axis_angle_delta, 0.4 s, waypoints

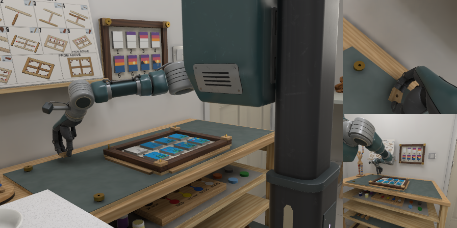R 638 125 48, 1 0 -100, 100 3 1, 25, tips 15 25 124, 24 65 126, 6 66 125, -10 40 60, -21 40 54. Base. Camera -322 611 357, 68 -71 -19, -73 -69 -4

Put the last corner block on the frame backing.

position: -5.0 -8.1 3.8; rotation: 0.23 0.27 -0.93 1.1; gripper: 1.1; thumb: 0.1 1.3 -0.3; index: -0.1 -0.6 -0.1; middle: 0.0 -0.6 -0.2; ring: 0.0 0.1 -0.2; little: 0.0 0.1 -0.3
base: 0.0 0.0 0.0
